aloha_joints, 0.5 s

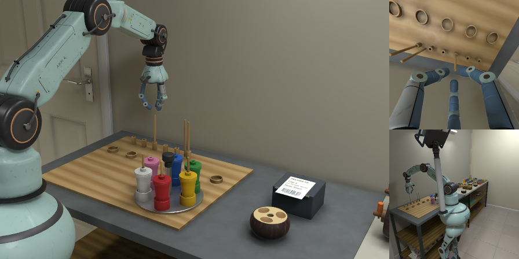R joints -6 47 62 0 67 -68, 638 72 183, 0 0 -100, 27 96 0, 22, tips 0 -19 146, 16 10 146, -16 9 147. Torso joints 317. Base. Camera -617 -914 683, 79 51 -35, 55 -84 1
[-0.112, 0.812, 1.074, -0.007, 1.174, -1.185, 0.15, 0.000, -0.019, 0.146, 0.016, 0.010, 0.146, -0.016, 0.009, 0.147, 0.317, 0.000, 0.000, 0.000]

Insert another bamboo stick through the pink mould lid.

[-0.117, 0.828, 1.075, -0.007, 1.151, -1.177, 0.16, 0.000, -0.020, 0.147, 0.016, 0.010, 0.146, -0.017, 0.010, 0.147, 0.317, 0.000, 0.000, 0.000]
